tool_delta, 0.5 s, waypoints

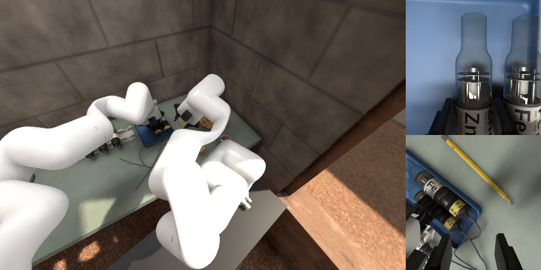R -94 537 505, -50 85 17, 72 52 -45, 47. L -256 608 560, -9 95 30, 84 -9 53, 41. Camera 650, 0 78 62, 100 0 0

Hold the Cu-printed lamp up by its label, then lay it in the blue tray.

R497503497489512513500 L500500500500500500503
